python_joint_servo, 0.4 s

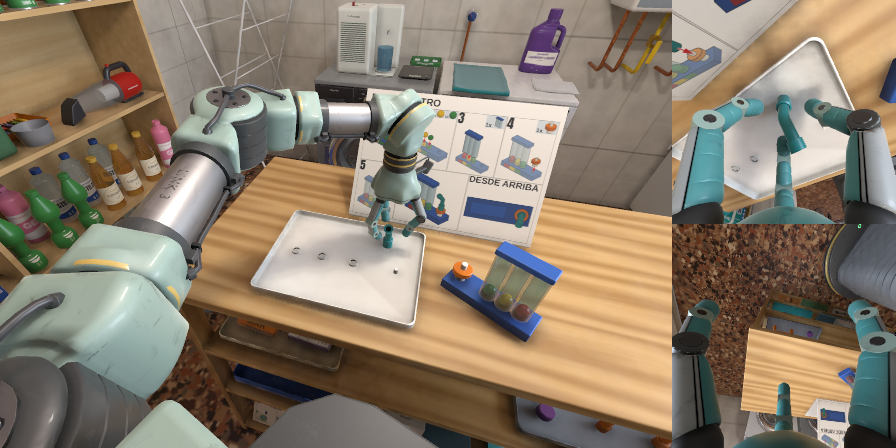R joints -14 120 22 100 -96 109 74, 391 -461 248, 0 0 -100, 0 100 0, 142, tips 0 -82 147, 71 41 147, -71 41 147. L joints 98 32 -103 75 -112 100 -69, 593 226 60, -1 0 -100, 18 -98 0, 52, tips 0 34 147, 29 -17 146, -29 -17 147. Torso joints 319. Base. Head 33 41. Camera 97 45 512, 64 41 -65, 54 -84 0
right.servo_j([-0.248, 2.094, 0.380, 1.742, -1.670, 1.905, 1.296])
right.gripper.move(0.142)
right.move_thumb(0.000, -0.082, 0.147)
right.move_index(0.071, 0.041, 0.147)
right.move_middle(-0.071, 0.041, 0.147)
left.servo_j([1.702, 0.566, -1.800, 1.311, -1.955, 1.740, -1.201])
left.gripper.move(0.052)
left.move_thumb(0.000, 0.034, 0.147)
left.move_index(0.029, -0.017, 0.146)
left.move_middle(-0.029, -0.017, 0.147)
torso.move(0.319)
base.move(0.000, 0.000, 0.000)
head.move(0.570, 0.709)

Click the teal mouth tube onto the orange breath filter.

left.servo_j([1.650, 0.570, -1.797, 1.318, -1.973, 1.684, -1.173])
left.gripper.move(0.021)
left.move_thumb(0.000, 0.024, 0.144)
left.move_index(0.018, -0.010, 0.143)
left.move_middle(-0.017, -0.010, 0.143)
head.move(0.567, 0.709)
